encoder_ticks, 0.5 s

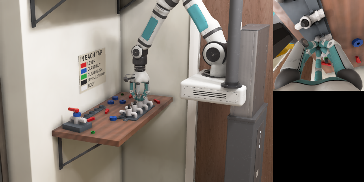R joints 4 26 124 -1 30 71, 488 -33 70, 0 -1 -100, 26 -97 1, 13, tips 0 -16 146, 14 -5 146, 9 11 146, -8 11 146, -14 -5 146. Torso joints 705. Base. Camera -485 1873 666, 45 -86 -25, -89 -46 0
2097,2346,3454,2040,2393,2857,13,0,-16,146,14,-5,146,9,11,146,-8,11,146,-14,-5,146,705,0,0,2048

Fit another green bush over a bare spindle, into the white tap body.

2098,2350,3457,2044,2382,2852,0,0,-7,142,1,0,138,2,2,140,-2,2,140,-2,-2,140,705,0,0,2048
